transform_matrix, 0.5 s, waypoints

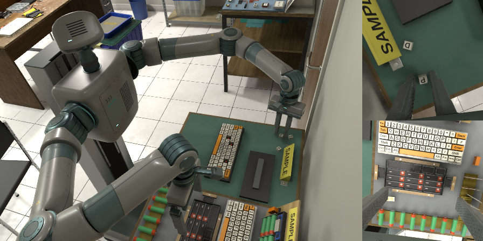R 551 -324 216, 0 0 -100, 4 -100 0, 128. L 741 206 33, -3 -9 -100, -97 23 0, 27. Base. Camera 768 -665 972, -35 62 -70, 92 38 -13
right matrix: 0.999 0.039 -0.001 0.551 0.039 -0.999 0.001 -0.324 -0.001 -0.001 -1.000 0.216; gripper: 0.128
left matrix: -0.228 -0.973 -0.026 0.741 -0.969 0.229 -0.095 0.206 0.098 0.003 -0.995 0.033; gripper: 0.027
base: 0.000 0.000 0.000

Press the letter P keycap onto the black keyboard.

right matrix: 0.999 0.039 -0.002 0.551 0.039 -0.999 0.001 -0.324 -0.002 -0.001 -1.000 0.216
left matrix: -0.150 -0.989 -0.018 0.742 -0.983 0.151 -0.103 0.205 0.104 0.002 -0.995 0.023
